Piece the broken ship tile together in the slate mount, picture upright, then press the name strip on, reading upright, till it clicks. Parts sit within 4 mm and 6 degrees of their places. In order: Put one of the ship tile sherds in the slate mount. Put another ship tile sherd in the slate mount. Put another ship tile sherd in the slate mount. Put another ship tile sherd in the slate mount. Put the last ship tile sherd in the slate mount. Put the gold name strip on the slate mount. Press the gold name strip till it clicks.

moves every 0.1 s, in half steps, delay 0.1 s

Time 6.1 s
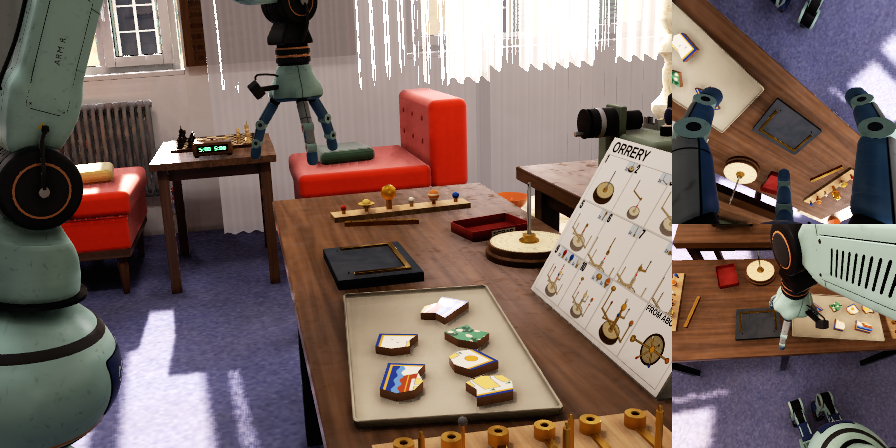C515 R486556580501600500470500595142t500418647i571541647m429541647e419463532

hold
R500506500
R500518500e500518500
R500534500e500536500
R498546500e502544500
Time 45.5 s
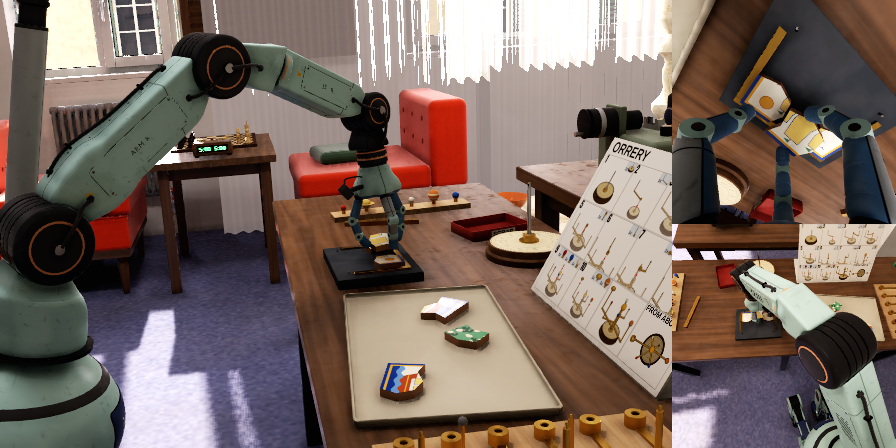C515 R522608613511599495469508595062t500455647i532516648m468516648e453516563

R500506500504500500500
R500510500
R500512500
R500512500
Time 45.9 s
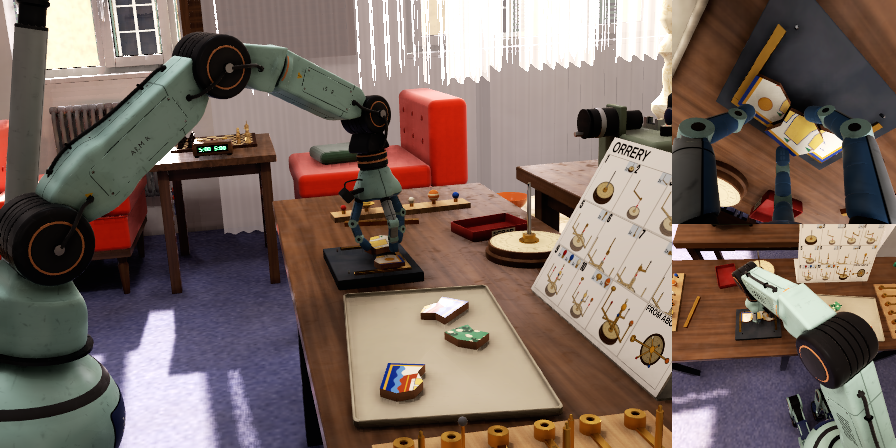C515 R522610613511599496469507595062t500455647i532516648m468516648e453516563

R500510500
hold
R498502500498500502500
R498502500494500499500
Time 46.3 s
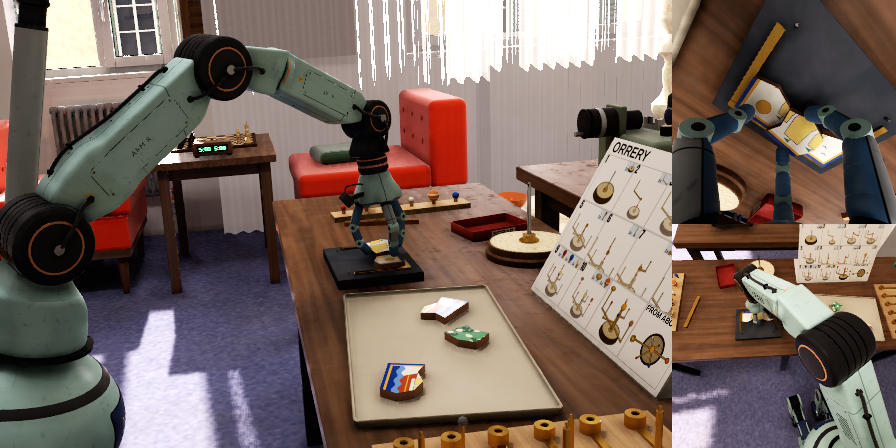C515 R522611613510599495469508595062t500455647i532516648m468517648e454517563

R500504502490500499500
R500504504486500498500
R500506504486500498500
R500506504488500497500
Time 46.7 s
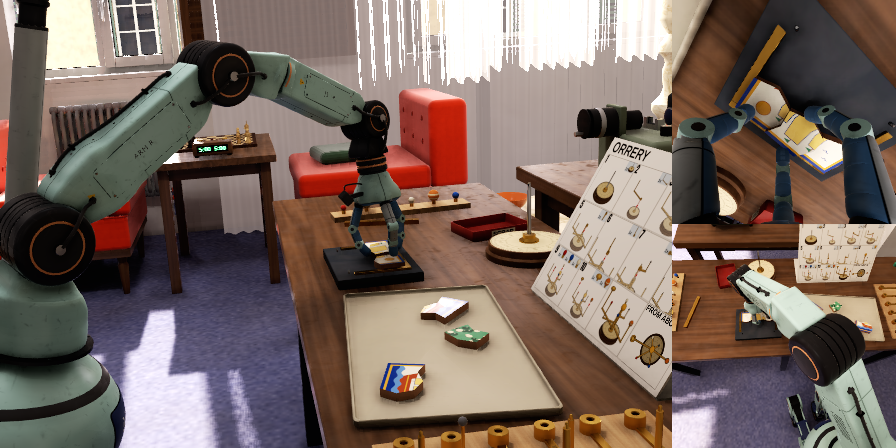C515 R522612613511599487469516594062t500455647i532516648m468517648e454520566

R500506504488500497500
R500504502490500499500
R500502502492500499500
hold
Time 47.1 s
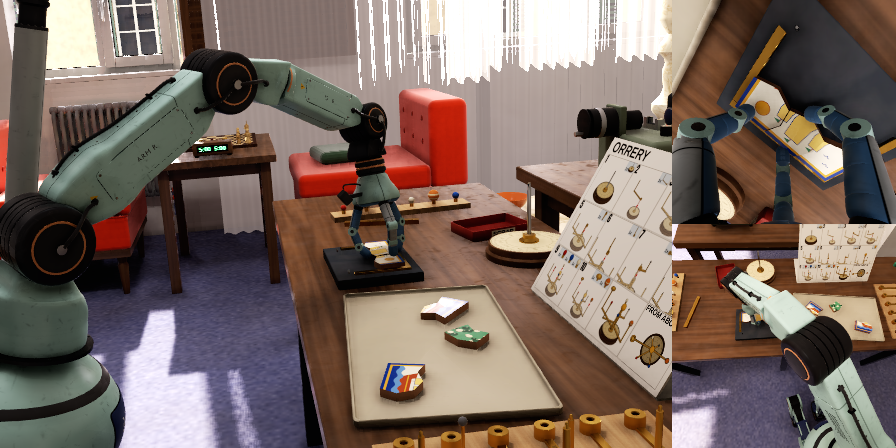C515 R522613614513597480470523592062t500455647i532516648m468517648e454524569

R502500500
hold
R502500500
hold
hold
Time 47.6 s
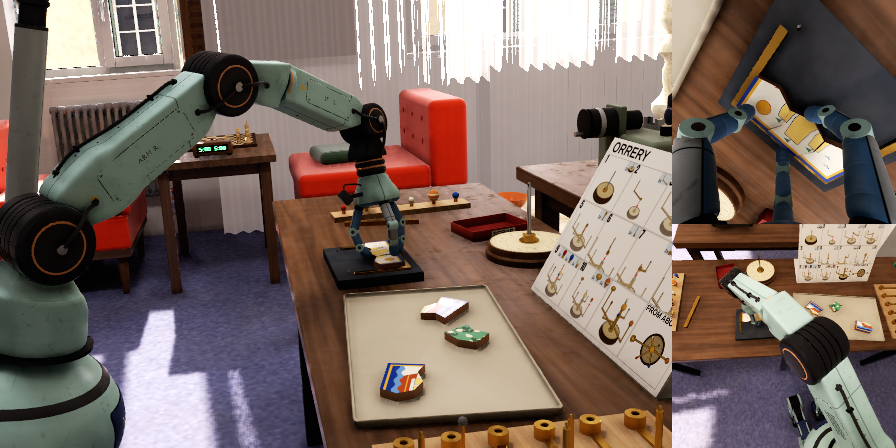C515 R522613614513597479470524592063t500455647i533516648m468516648e454524570

Ri496499499m503499499
Ri499500500m499500500
R500498502t500498500i502501500m498501500
Rt500497500i503502500m497502500
Rt500501500
Rt500504500i503502500m497503500
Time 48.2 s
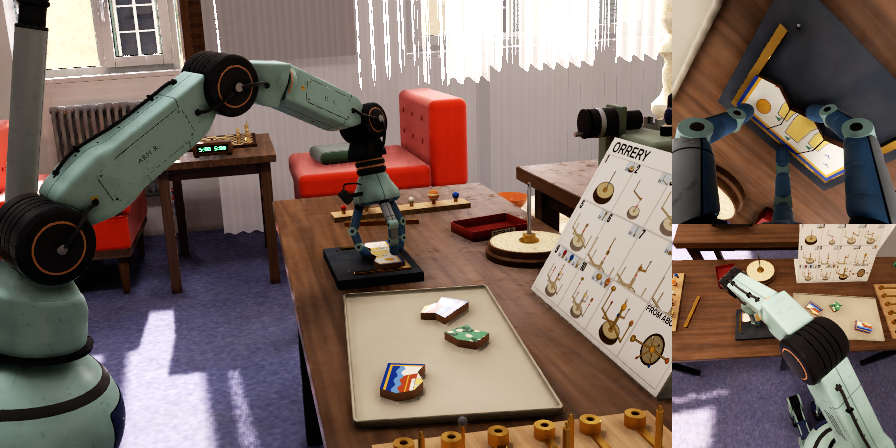C515 R522613614513597480470524592068t500454647i535518648m465518648e454524570

Ri504504499m496504499
Ri502503499m498503499
hold
Ri499501499m501500499
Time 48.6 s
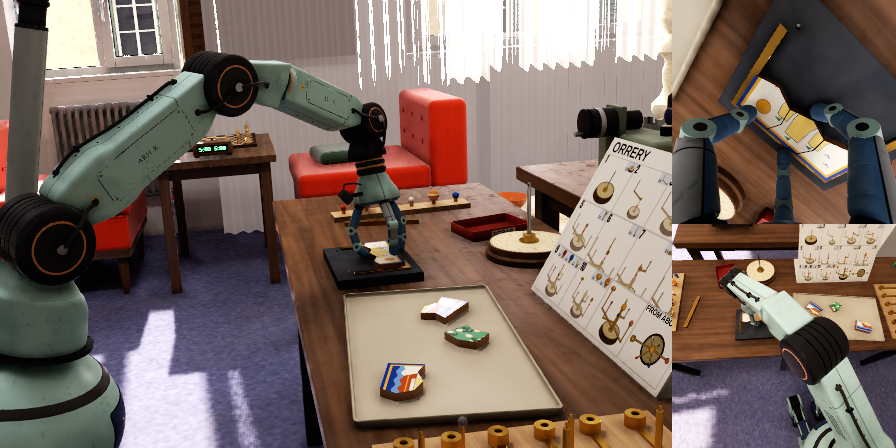C515 R522613614513597479470524592069t500457647i536521647m464521647e454524570

Ri499500499
hold
R500498500t500495500i505503500m495503500
R500484500t500483500i515509500m485509500
R500470498t500479500i519511500m481511500
R500458496
R501456494500502500500
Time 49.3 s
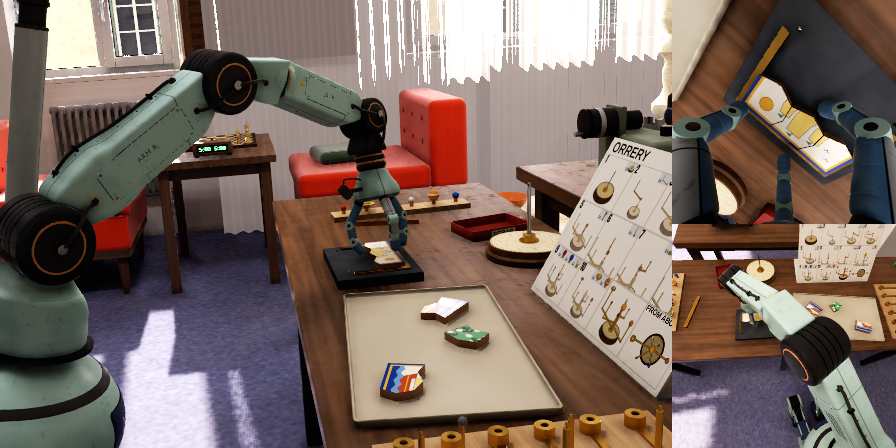C515 R522608614513597480470524592103t500440647i551530647m449529647e453522569

R498468482502508500500
R498482464504514500500
R497492441504522498500
R495496423506530497500
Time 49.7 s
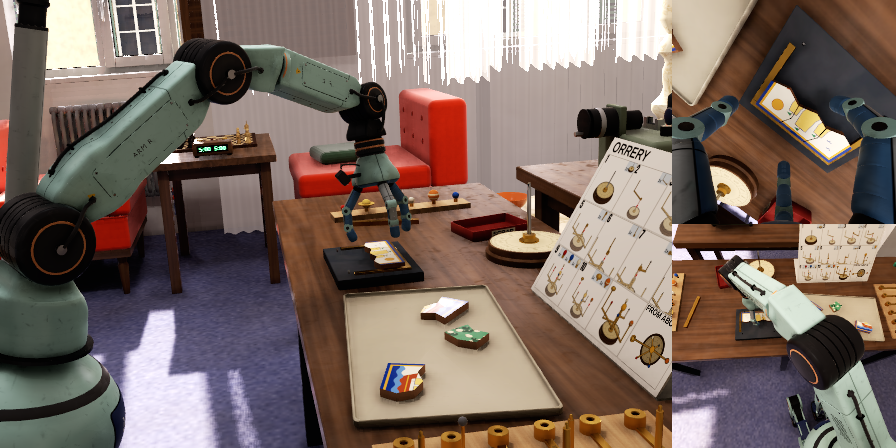C515 R522602606512597481480521596113t500436647i556532647m444532647e452515563

R495498405508538497500
R495500391508544499500
R493500384508546499500
R492500380508548499500
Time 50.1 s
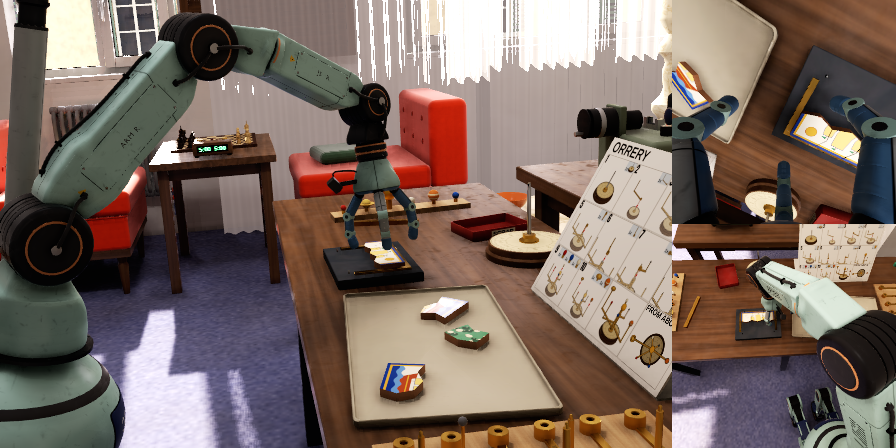C515 R521602586509598484507515599113t500436647i556532647m444532647e449504550

R491498382506548499500
R493498382506548499500
R494500380506548501500
R494500380506548501500
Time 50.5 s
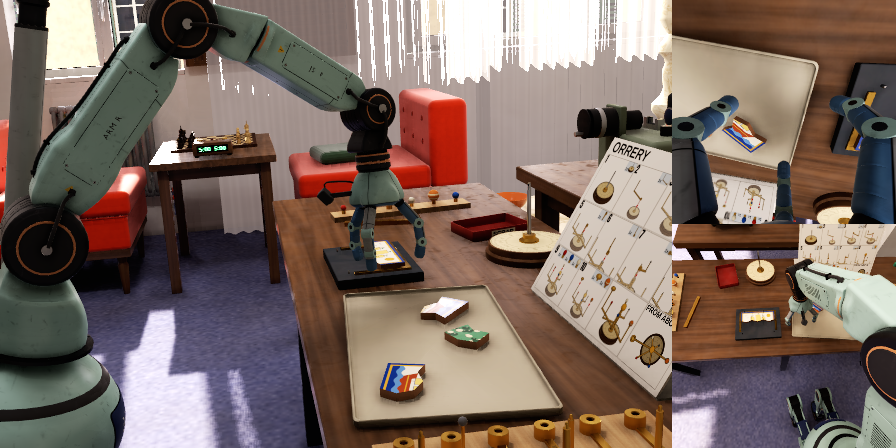C515 R519602560505599488542509590113t500436647i556532647m444532647e445497538

R493500382506548501500
R493500382504546502500
R492500380504548502500
R494500380504548502500
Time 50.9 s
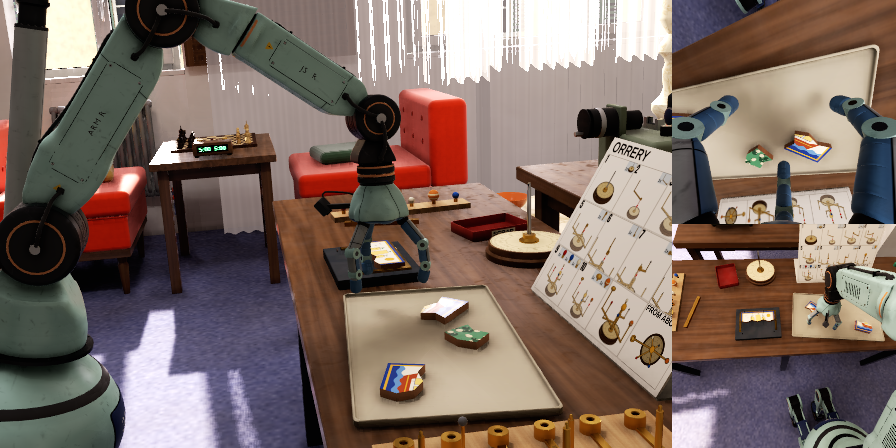C515 R518602533500600492572506569113t500436647i556532647m444532647e443495528

R493500382504548502500
R493500382502548504500
R493500384502546504500
R495502391502544504500
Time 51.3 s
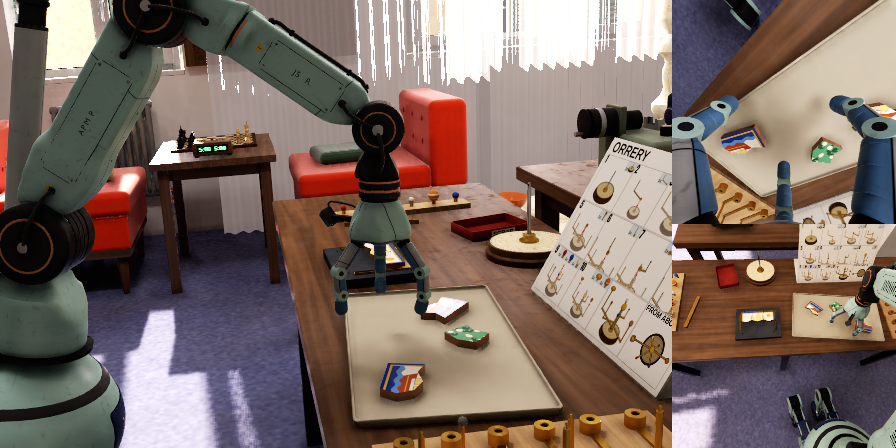C515 R516602507495600496592506539113t500436647i556532647m444532647e445495520

R495512405500538504500
R495522421500532504500
R497534441500524502500
R499540460498516500500
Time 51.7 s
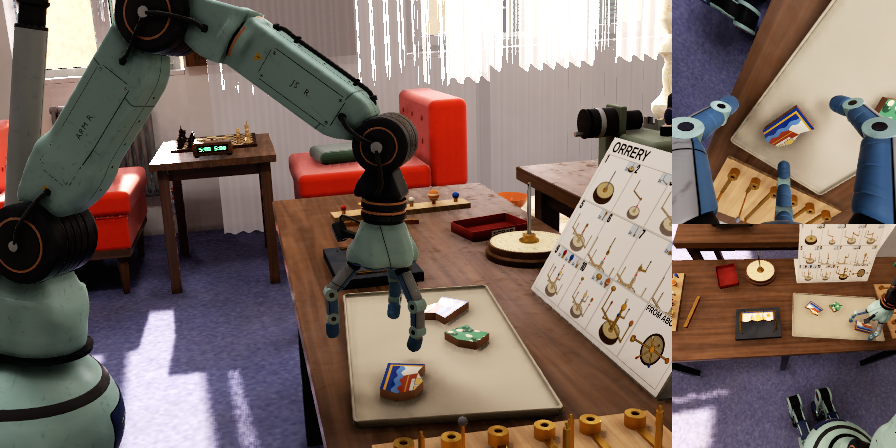C515 R514605487492600499599508512113t500436647i556532647m444532647e449499512

R499532478498508500500
R499522492
hold
hold
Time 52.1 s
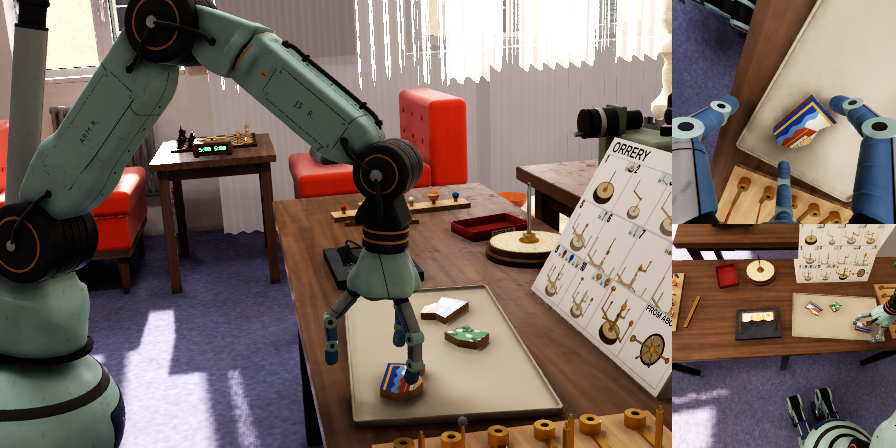C515 R514612483492600499599508507113t500436647i556532647m444532647e452501510

hold
hold
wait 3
R500508498500502502500
R500518498500504502500
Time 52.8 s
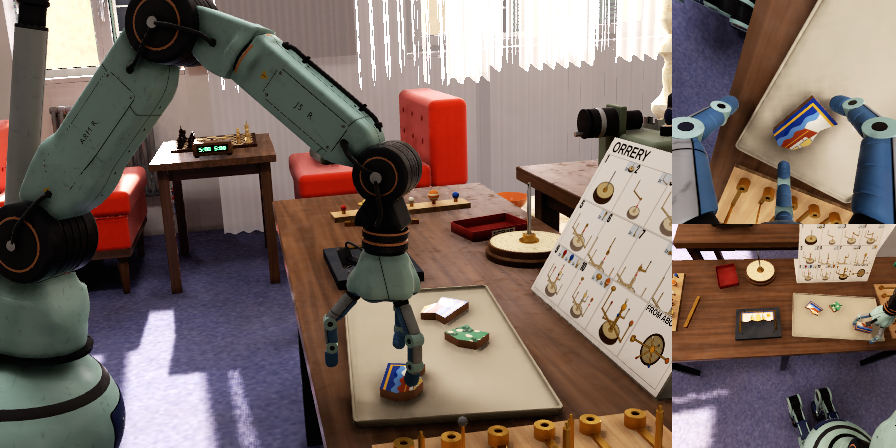C515 R514612483492600499599508507113t500436647i556532647m444532647e452501510

R500522500
R498522500500502500500
R498518500
R500514500
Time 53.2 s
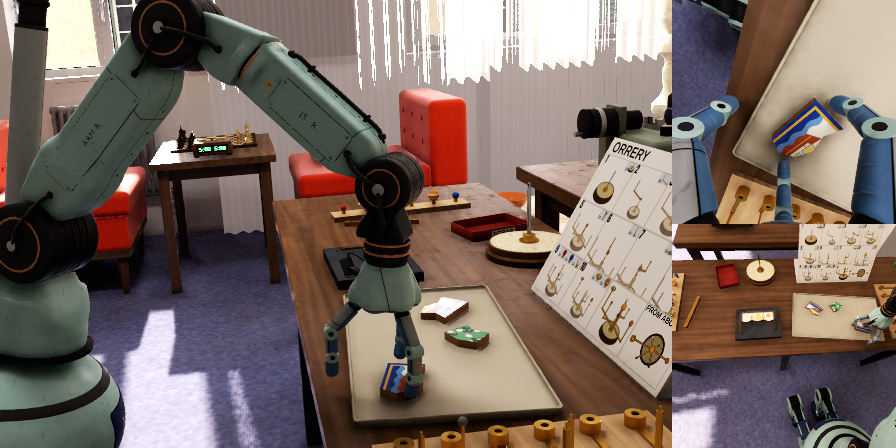C515 R514617483491600499599509505113t500436647i556532647m444532647e454503510

R500508500
hold
hold
Ri492496500m507496500
Ri488493501m512493501
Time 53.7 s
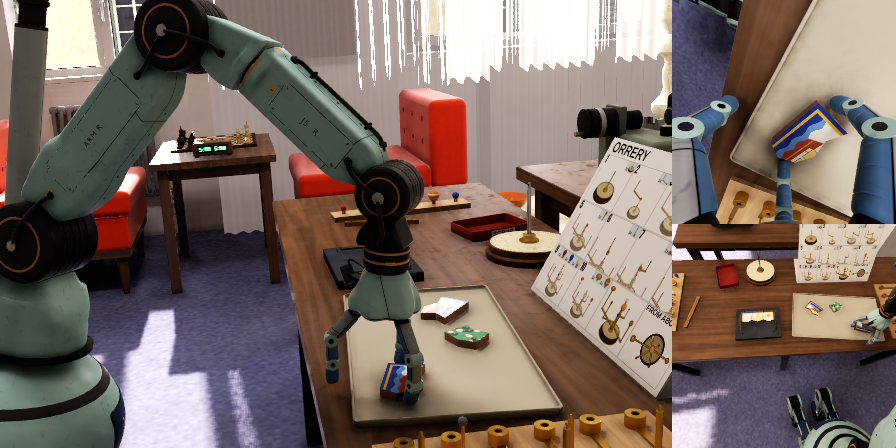C515 R514618483491600499599509505111t500436647i555532647m445531647e454503509

Ri488493501m512493501
Ri489493500m510495500
Ri488494500m512495500
Ri488496500m513496500
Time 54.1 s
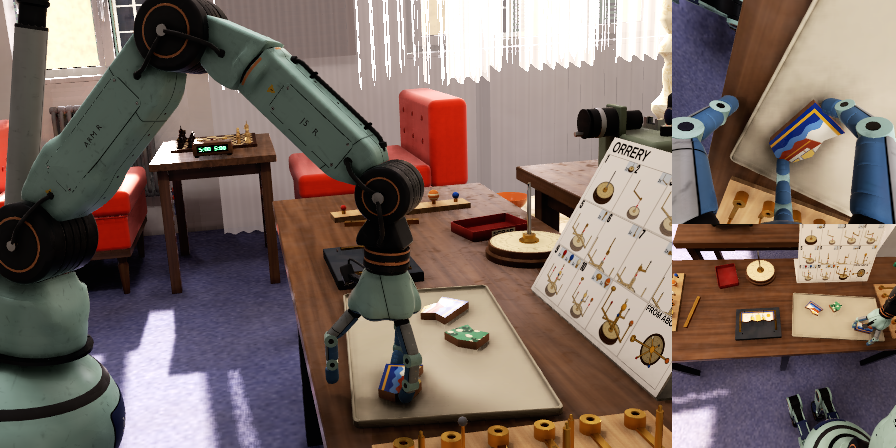C515 R514618483491600499599509505100t500435647i548525647m451526647e454503509

hold
Ri488499500
hold
hold
R500482500
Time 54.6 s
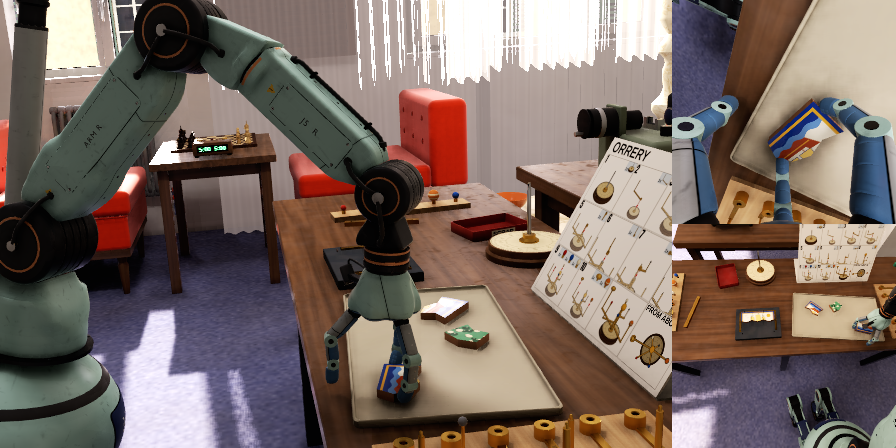C515 R514618483491600499599509505099t500435647i548525648m452525648e454503509

R500464500
R500450502
R499444508
R499454522502498500500
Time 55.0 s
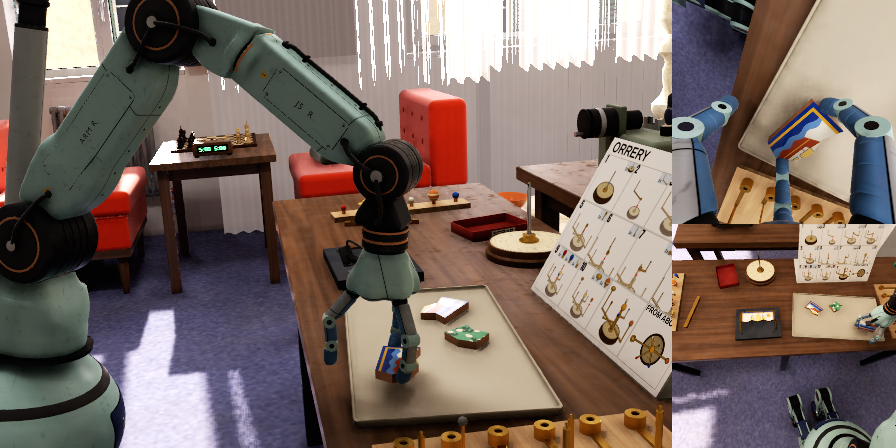C515 R514607484491600499600509505100t500435647i548525648m452525648e450500511

R498470538
R495484560500496502500
R493492580500494502500
R492496602502492500500
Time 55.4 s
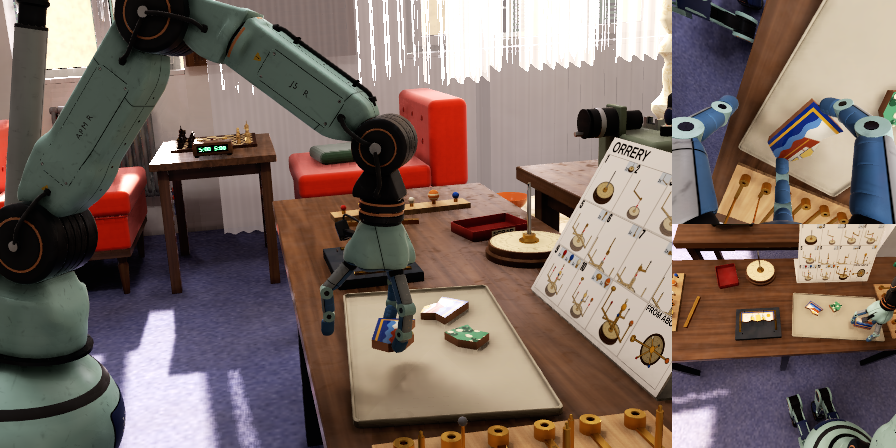C515 R513604496490600499599510508100t500435647i548525648m452525648e446496516

R491498614502492500500
R488500621502492500500
R487500625502492500500
R489498628502492500500
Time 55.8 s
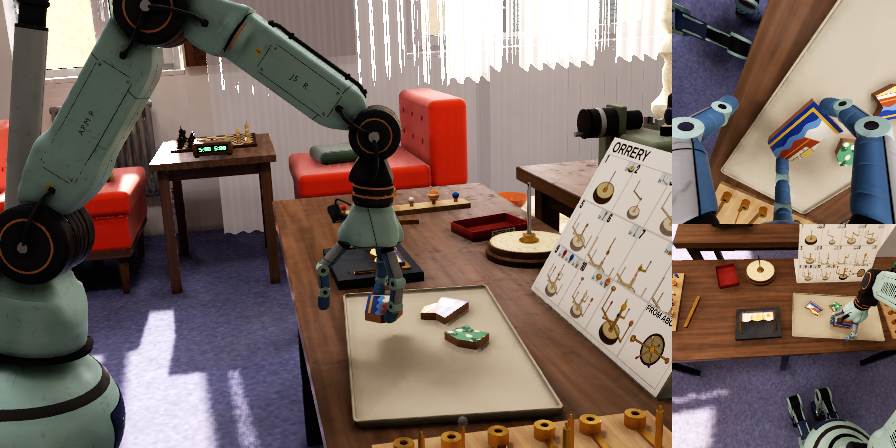C515 R511604522491600499599509514100t500435647i548525648m452525648e443494525

R489500630502492500500
R489500628502492500500
R489500628504492500500
R489500630504492500500
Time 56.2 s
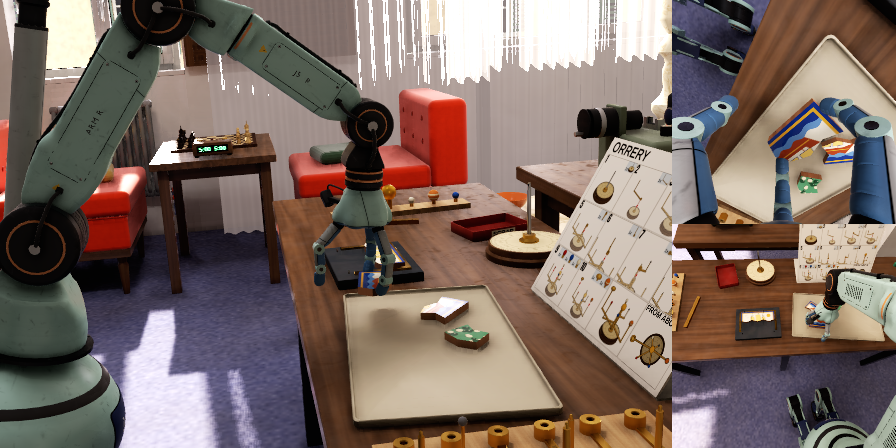C515 R508604554491600499597509521099t500435647i548525648m452525648e442495533

R489500626502492500500
R489500628502490500500
R491500628504490500500
R491498626504492500500
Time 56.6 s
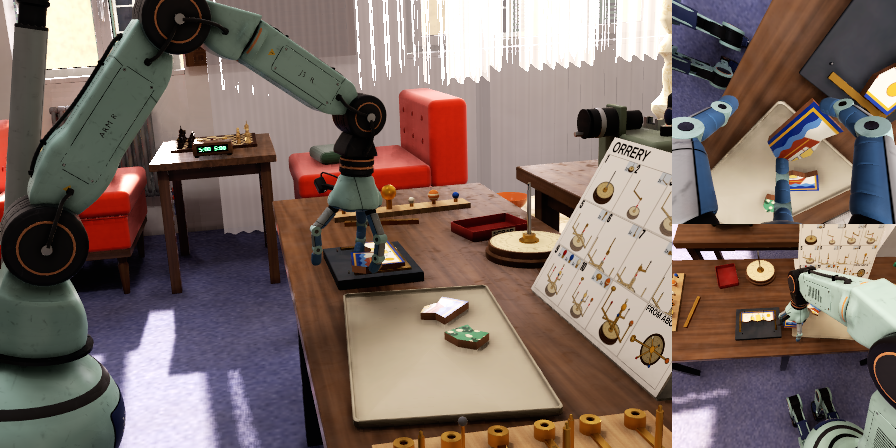C515 R506604579491600499596509527099t500435647i548525648m452525648e445499543

R489500626502492500500
R490500624502492500500
R490500618502492500500
R492504602502494500500
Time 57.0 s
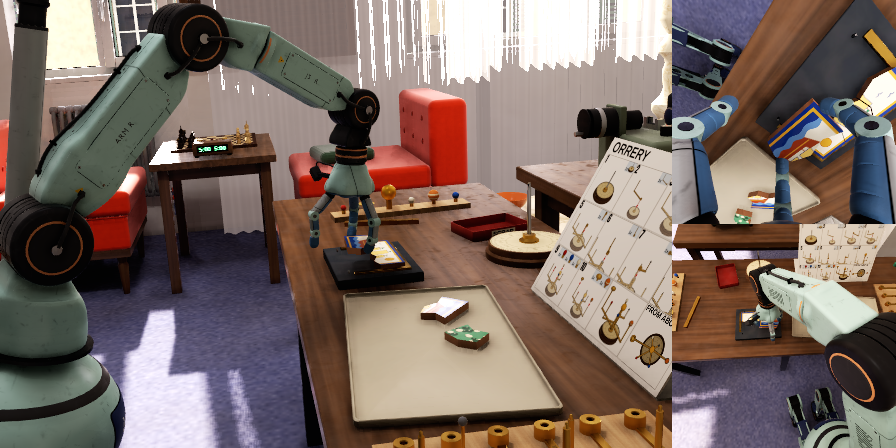C515 R503604609490600499594510533099t500435647i548525648m452525648e448507556

R494510584504494500500
R495516562
R497520542502498500500
R499518522
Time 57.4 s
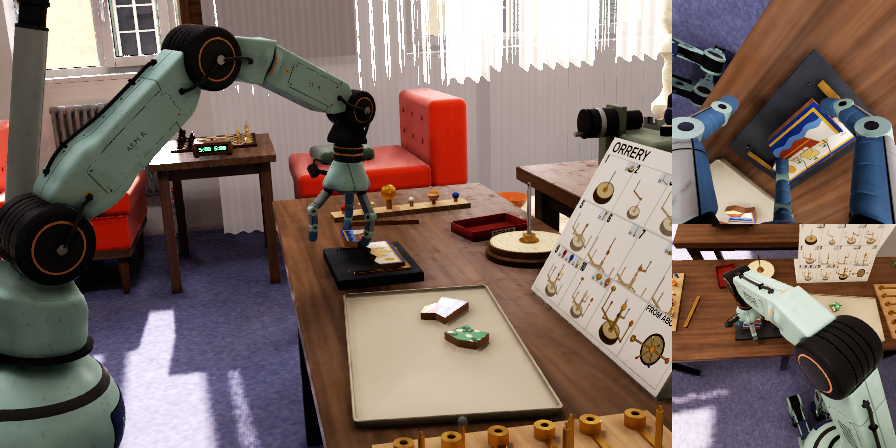C515 R502607621490599499593510536099t500435647i548525648m452525648e450514565

R501512508
hold
R500502500
hold
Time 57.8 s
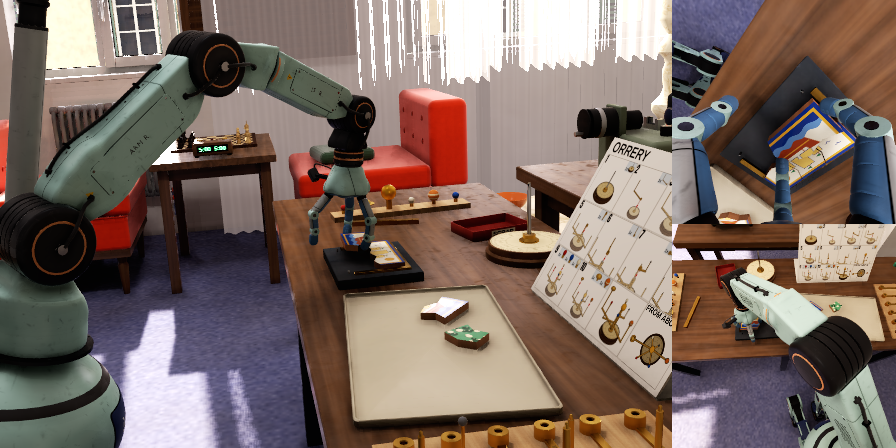C515 R502609622490599500593510536099t500435647i548525648m452525648e450515565

hold
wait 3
R498502500500496496500
R498506500501496494500
R500508500500498496500
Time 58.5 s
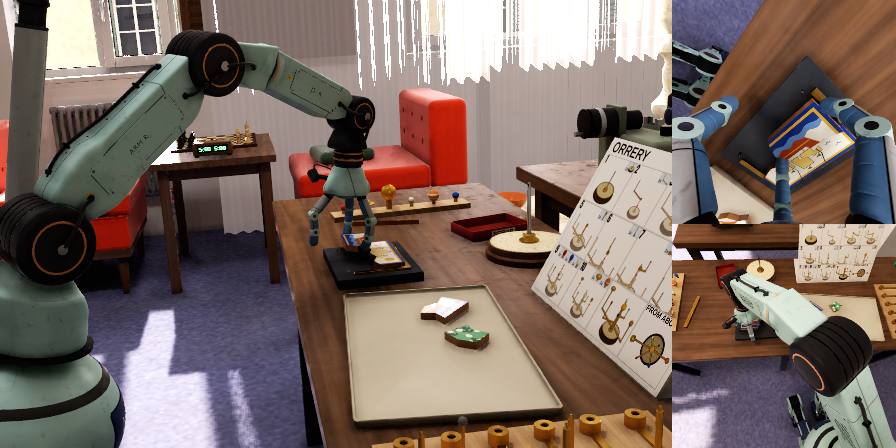C515 R502609622492600500592507537099t500435647i548525648m452525648e449515565

R500510500
R500510500
R500510500
R502506498
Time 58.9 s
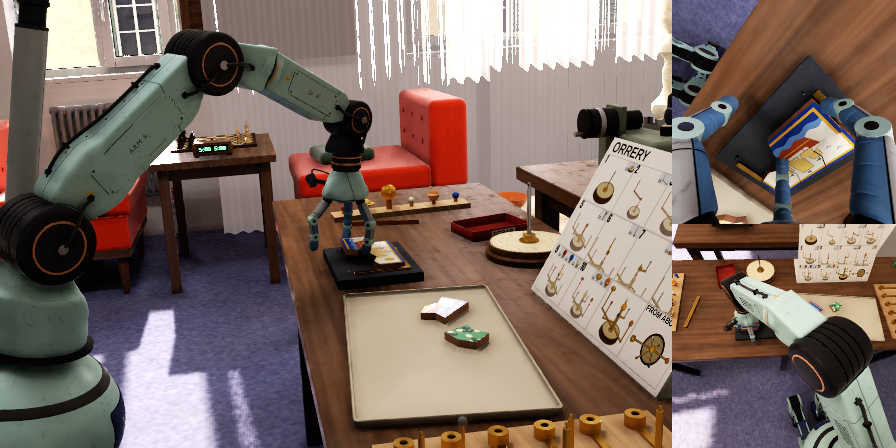C515 R502611622492600500592507538099t500435647i548525648m452525648e450515566

R504502498
R502502498
R500506500
R500508500
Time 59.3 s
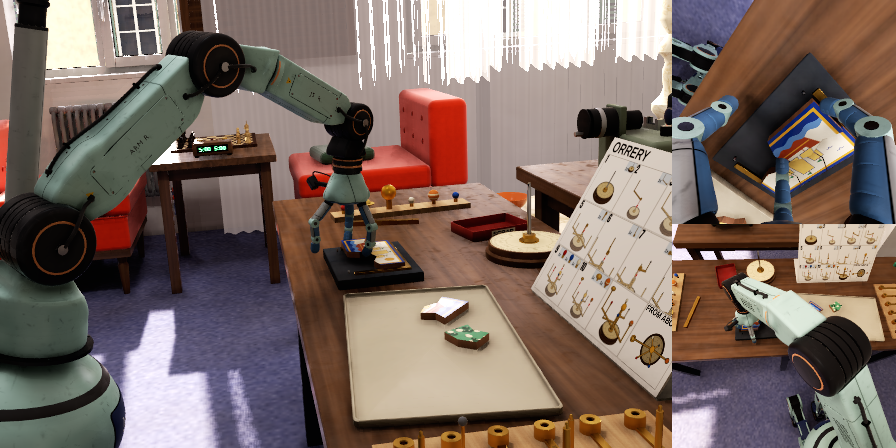C515 R502612622492600500592507538099t500435647i548525648m452525648e450516566

R500506500
R500502502
R502500504
hold
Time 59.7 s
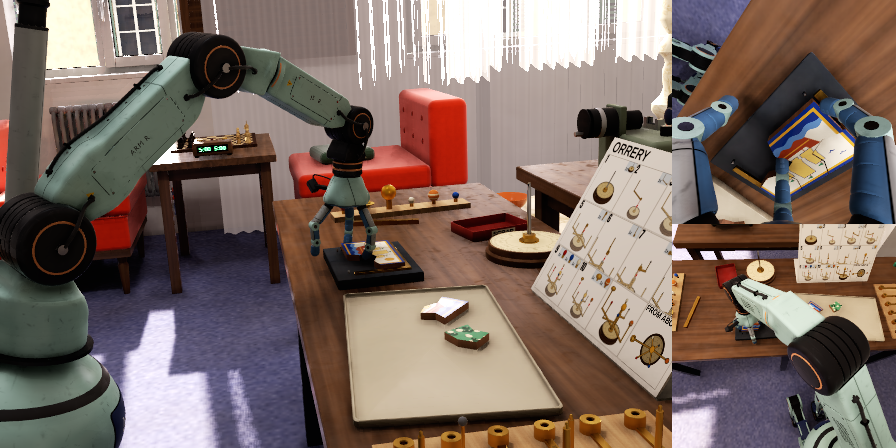C515 R503614622492600500592507538099t500435647i548525648m452525648e451516566

R502500502
hold
hold
hold
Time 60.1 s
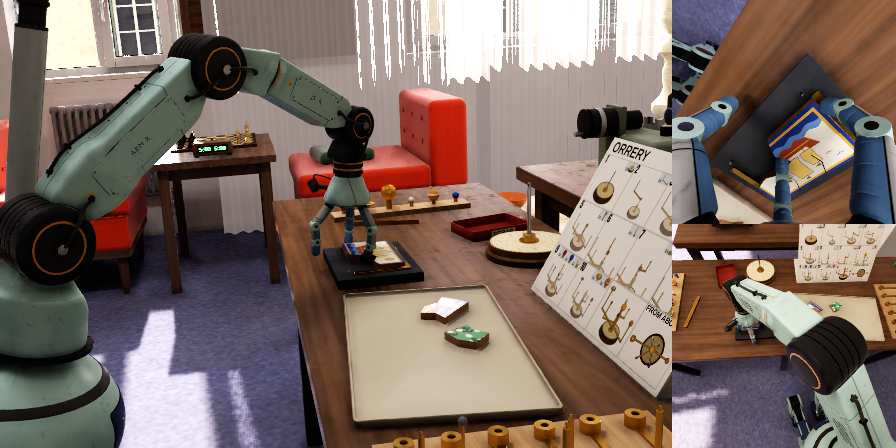C515 R503614623492600500592507538099t500435647i548525648m452524648e451517566

R500498500i494499500m506499500
Ri500500501m500500501
R500498500t500498500i502501500m498501500
Ri502502500m498502500
hold
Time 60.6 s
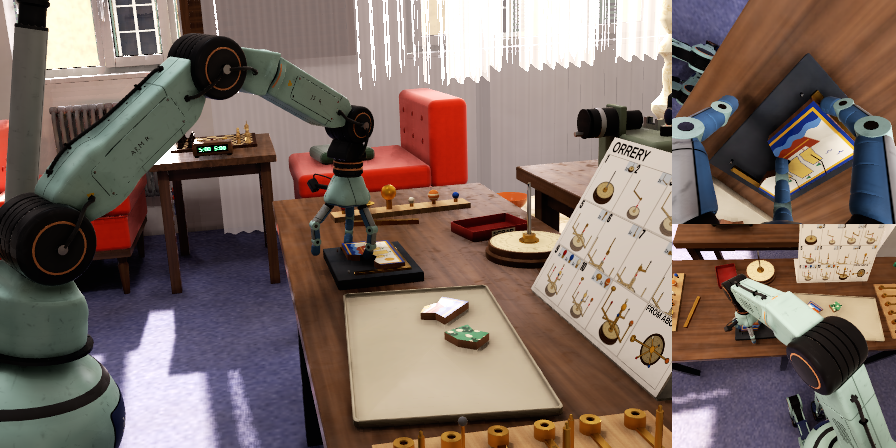C515 R503613623492600500592507538102t500434647i550525648m451525648e451517566

Rt500500499i502502500m497502500
Rt500503500i502503499m497503499
Rt500504500i502503499m498504499
Ri502503499
Rt500502500m499502499
R500496500t500508500i495498500m504499500
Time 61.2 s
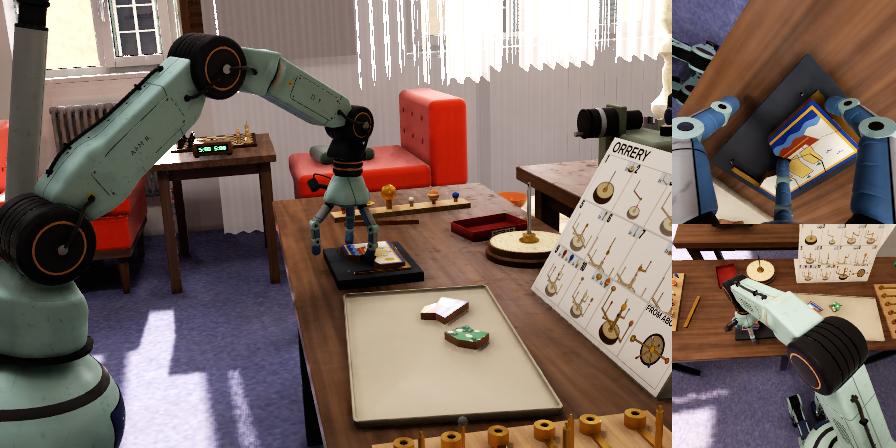C515 R503613623492600500592507538106t500437647i553530647m448529647e451517566

R500482500t500514500i490495500m510496500
R500466500
R500454498t500508500i490495500m510495500
R503452494500498500500i491495500m508495500
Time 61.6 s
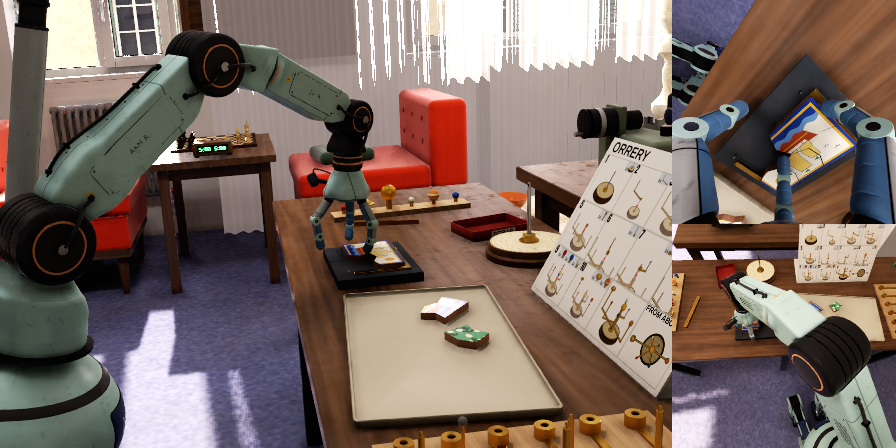C515 R503608623493600500592507538086t500450647i544525647m456525647e449514565

R510464483498496502500t500503500i496498500m504498500
R516480468498496502500t500504500i496498500m504498500
R524492448498494502500t500505500
R532498431496492504500t500502499i497498499m503498499
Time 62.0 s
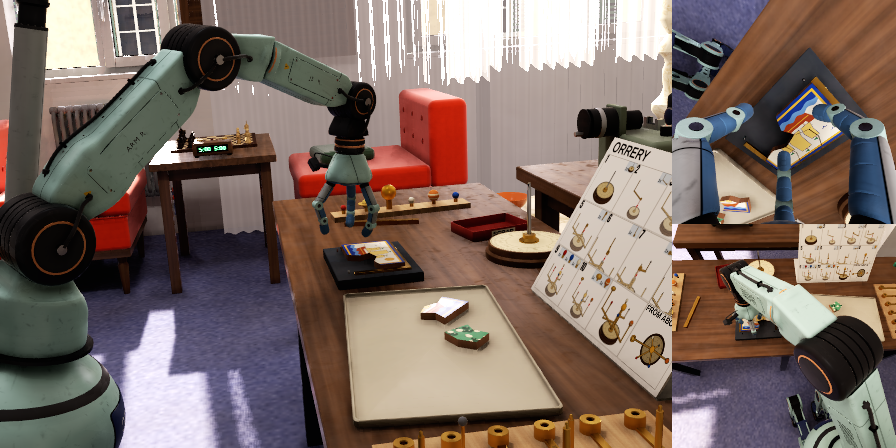C515 R506601615492600498591508541072t500455647i538522647m462522647e449512561

R542500418495490505500t500508498i488493497m511493497
R547500409495488505500t500501500i500499500m500500499
R548500401493486505500i502501500m498501500
R547500403494486503500t500498501i506503501
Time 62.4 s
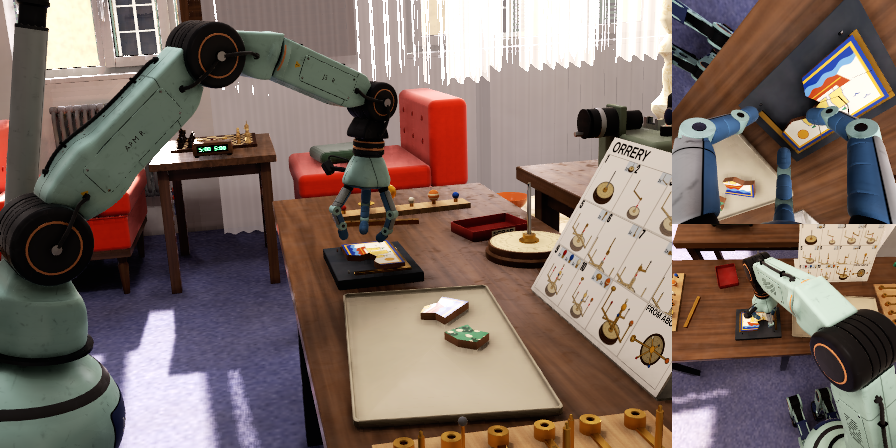C515 R514601598488599495587513547062t500459646i532519646m467519646e454511554

R548502401496486504500
R548500399495486506500
R550500399493488505500
R550502401493488505500
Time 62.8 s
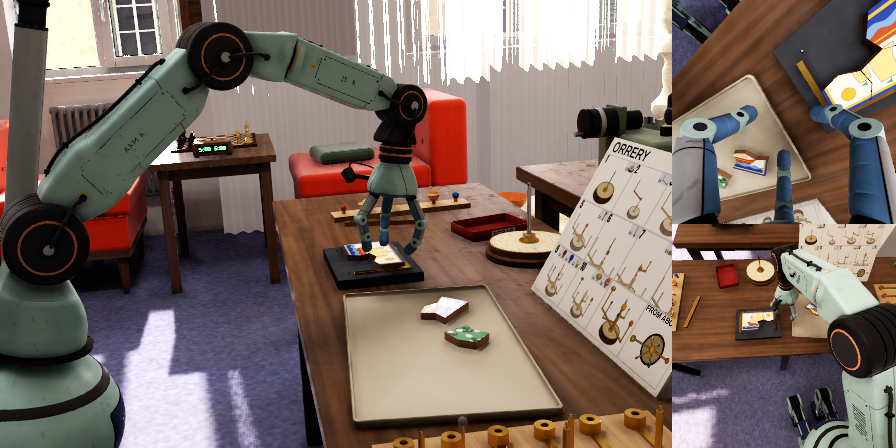C515 R525601576485598490581518556068t500458647i537521646m464521646e459513547

R548502401493486505500
R545502405495488505500
R542510416495490505500
R534522431496490504500
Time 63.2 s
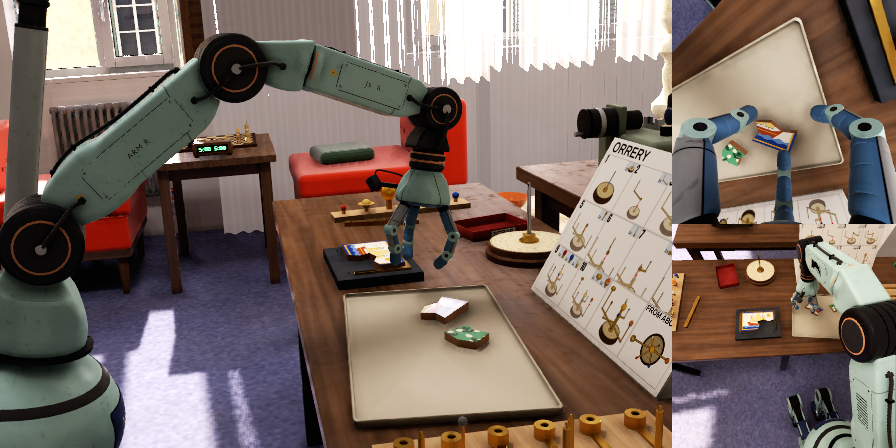C515 R535602555482597485575523562068t500458647i537521646m464521646e466519540

R526534449496492502500
R518540464498496502500
R510534481
R505522493
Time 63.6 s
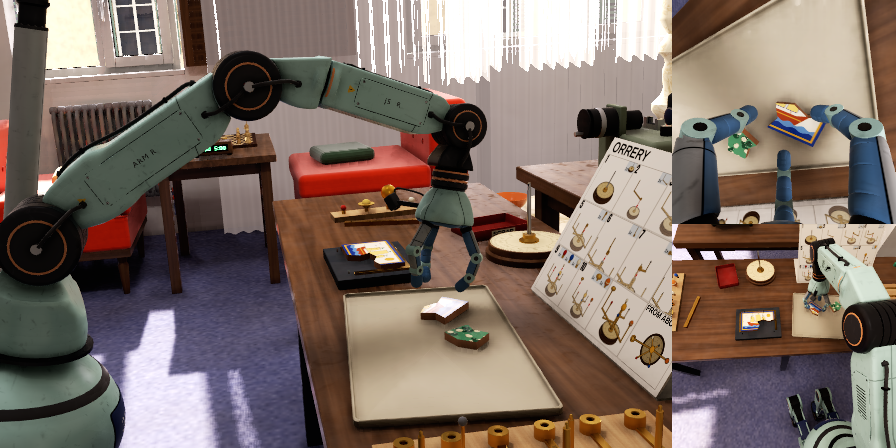C515 R540609544480596483571526565069t500458647i537521646m464521646e471525538

hold
hold
hold
hold
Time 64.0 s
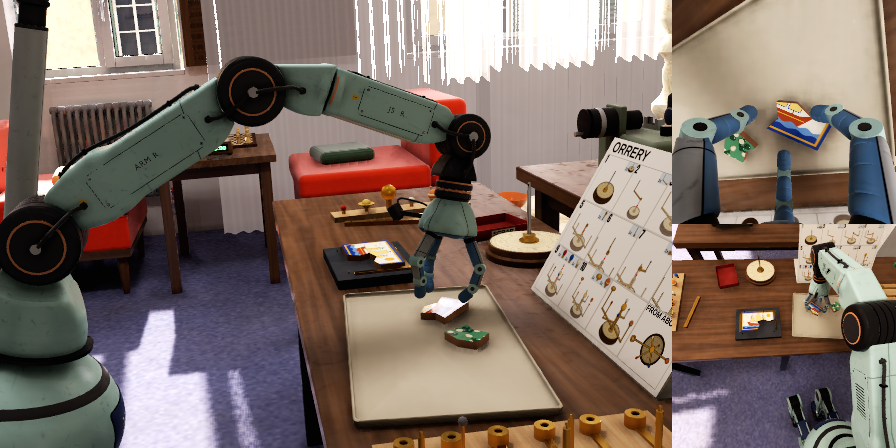C515 R541611544481597482571526565069t500458647i537521646m464521646e471525538

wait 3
R500510500
R500518500
R500524500498502502500
R500524500
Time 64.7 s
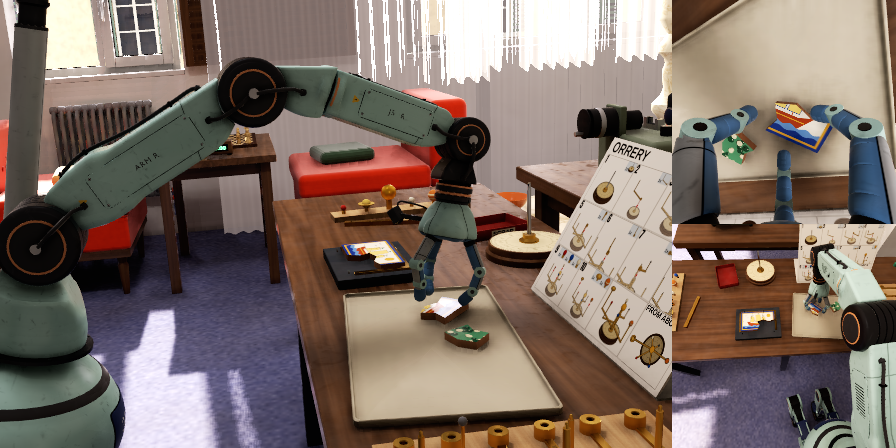C515 R541614544481596482571526565069t500458647i537521646m464521646e472527538

R502520500500500500500
R500514498
hold
R500502500
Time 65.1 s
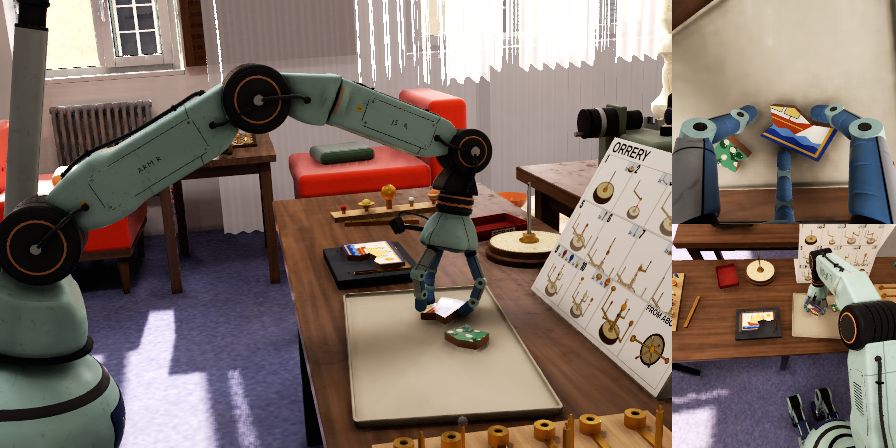C515 R541618544480596482571527564069t500458647i537521646m464521646e473528538

hold
hold
Ri492496500m507496500
Ri494497501m506497501
Ri494497501m506497501
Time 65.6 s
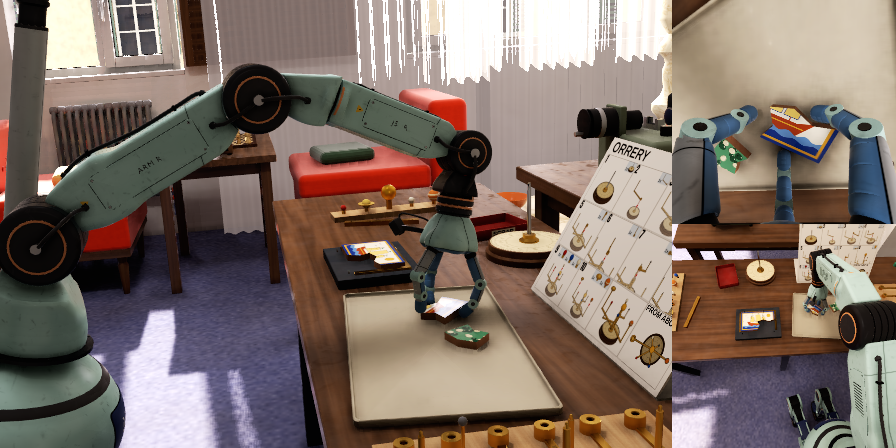C515 R541618544480596482572527565064t500458647i534519646m466519646e473528538

Ri494496501m506497501
Ri493496500m507496500
Ri492496499m507496500
Ri491496499m508496500
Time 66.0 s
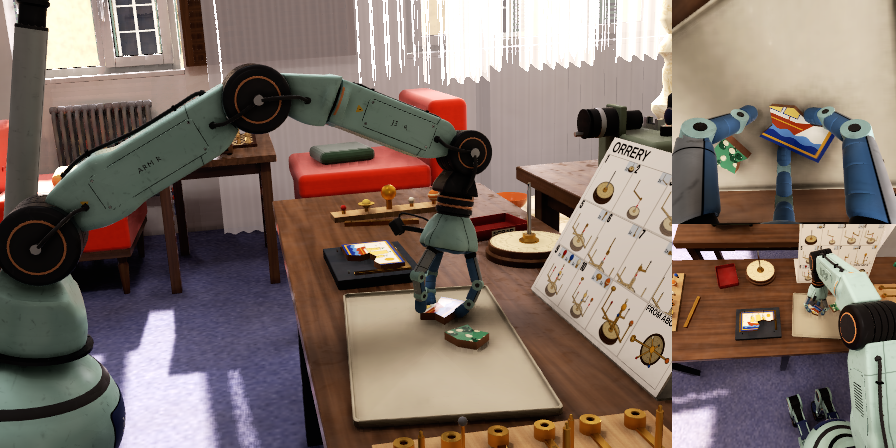C515 R541617544480596482572527565057t500458647i530515648m470516648e473528538

hold
Rm508498499
Ri491499498
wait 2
R500484500
R500464500
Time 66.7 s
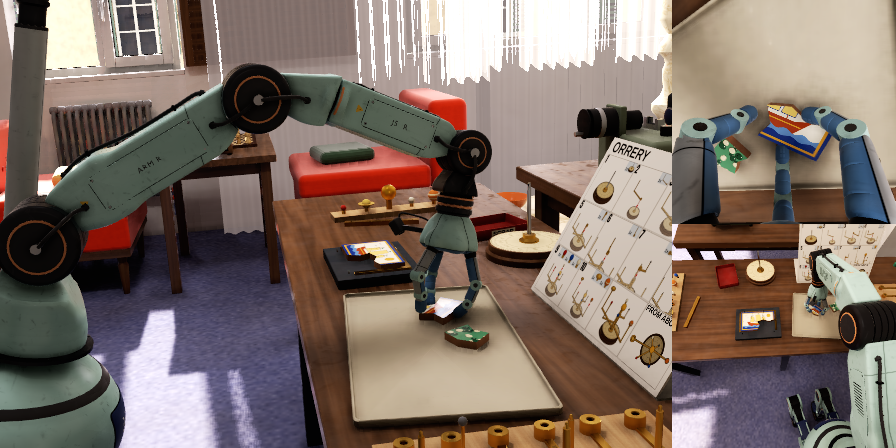C515 R541617544480596482571527565056t500458647i529514649m470515649e472528538

R500450500500502500500
R498444504500504500500
R495454511502512500500
R492468519502520502500
